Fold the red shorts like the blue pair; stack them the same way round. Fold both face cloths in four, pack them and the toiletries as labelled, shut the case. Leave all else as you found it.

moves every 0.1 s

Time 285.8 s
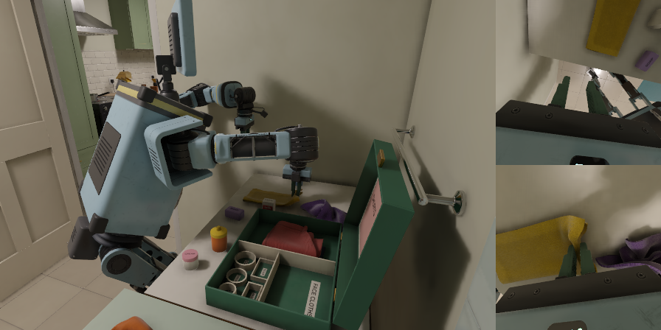C521 R553641513500600500595500469009e541563439 L499598549500600500466500406031e444549604

R497466500500496500500
R498464501500492500500
R499461501500490500500e498481497
R498459501499489500500e496479497
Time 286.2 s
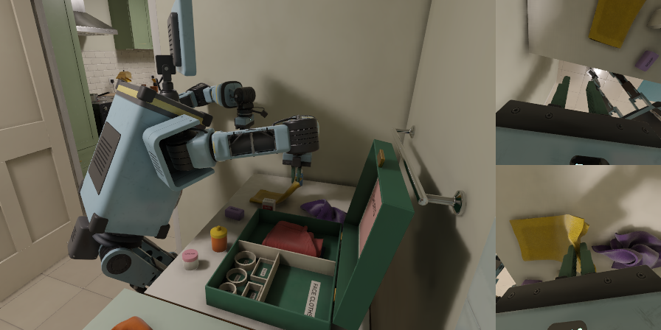C521 R552624513500600501598500480009e540556437 L499598549500600500466500406031e444549604

R498457501500489500500e496480498
R499458500500490500500
R500459500500490500500
R500465500500489500500
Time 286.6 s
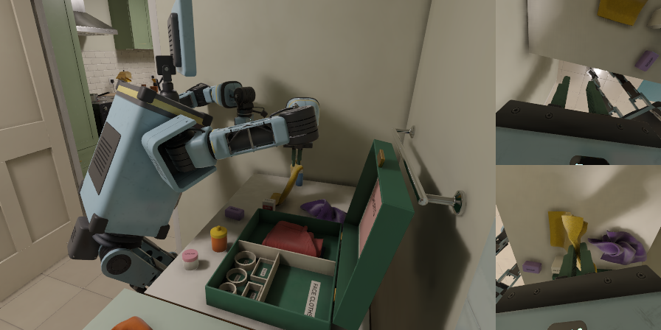C521 R551606513500600501600500496009e538548436 L499598549500600500466500406031e444549604

R500467501500487500500
R501469500500485500500
R503470500500484499500
R505471499500484499500
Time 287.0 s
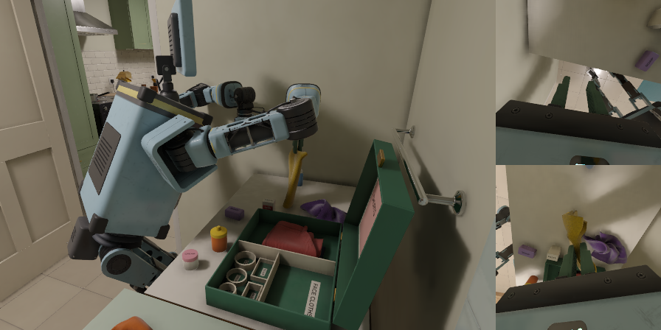C521 R552592513500600501598499519009e537544436 L499598549500600500466500406031e444549604

R505472499500484500500e497488505
R506474499499484500500
R506476500500484500500
R506479500500484500500
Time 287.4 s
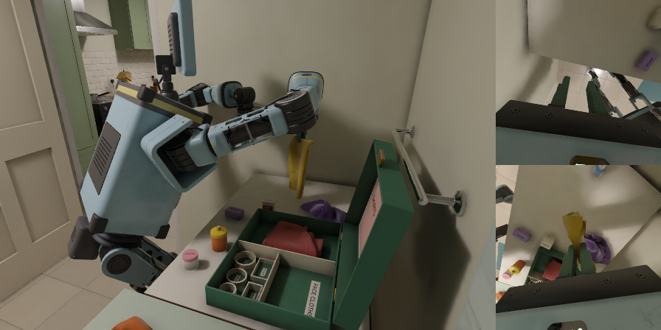C521 R554581513500600501591500542008e536540438 L499598549500600500466500406031e444549604

R506481499500484499500
R505483499500484499500
R505485500500483500500
R504487501500483500500
